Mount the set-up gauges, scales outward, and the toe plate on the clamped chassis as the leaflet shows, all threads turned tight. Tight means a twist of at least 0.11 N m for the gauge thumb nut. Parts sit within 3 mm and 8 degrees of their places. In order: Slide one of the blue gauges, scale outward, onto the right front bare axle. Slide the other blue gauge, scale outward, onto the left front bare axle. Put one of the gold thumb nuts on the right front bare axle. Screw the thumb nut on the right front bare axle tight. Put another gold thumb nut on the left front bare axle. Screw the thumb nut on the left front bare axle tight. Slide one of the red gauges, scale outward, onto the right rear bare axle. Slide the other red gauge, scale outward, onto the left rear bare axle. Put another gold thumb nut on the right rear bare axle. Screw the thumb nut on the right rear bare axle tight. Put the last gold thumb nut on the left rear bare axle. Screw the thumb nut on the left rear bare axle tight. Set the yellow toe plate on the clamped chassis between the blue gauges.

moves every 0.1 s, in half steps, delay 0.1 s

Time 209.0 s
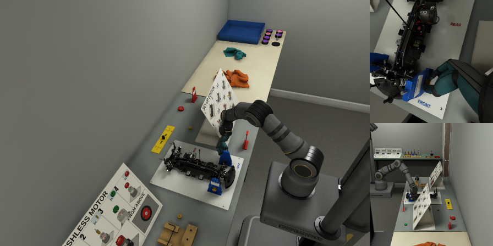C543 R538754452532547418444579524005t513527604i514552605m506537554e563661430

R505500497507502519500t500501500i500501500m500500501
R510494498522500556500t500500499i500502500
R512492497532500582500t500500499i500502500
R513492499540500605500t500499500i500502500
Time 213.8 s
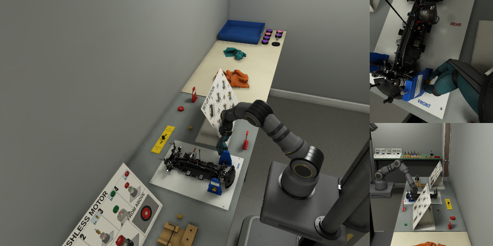C543 R538754452532547418444579523005t513527604i513552605m505537555e563661430

hold
Rt501520492i503484493m500501499
hold
hold
R504500498506500517500t501516494i502487495
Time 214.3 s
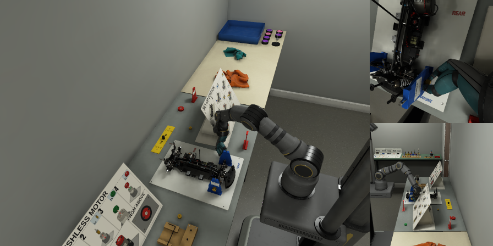C543 R538755452537539416454587520005t513527604i513552604m505538553e559667431

R505498497513500538500t500506499i500495499
R510494498523500564500t500499500i500501500
R513492499533500584500i500501500
R514492498542500604500t500499500i500502500
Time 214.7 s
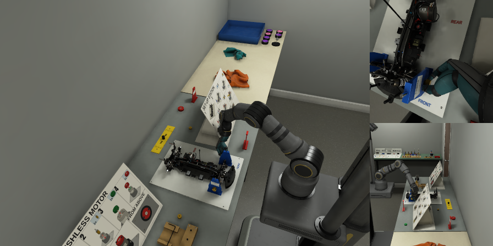C543 R538755452529551419438575526008t513525605i513553605m505538553e563660430

R514492498548502617500t500498500i500502500
R516494497550502622500t500494500i500505500m500499502
R516498497550502622500t500503500i500503501m500499510
R514502496550502616500t500511498i501493499m500499508
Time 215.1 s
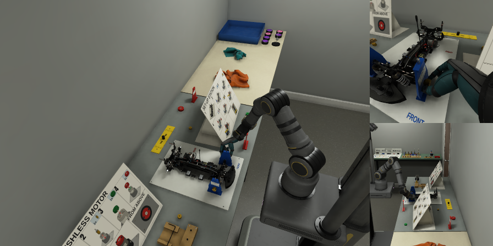C543 R539754452484576437408512537012t513523605i513557605m505537553e579650435

R511504495545502607500t501520494i502483495m500500503
R509506496536502587500t499500500i500499500m500500502e529602577
R505504497525502563500t500505498i500497499
R502502499510500522500t501514495i502488496m500500499
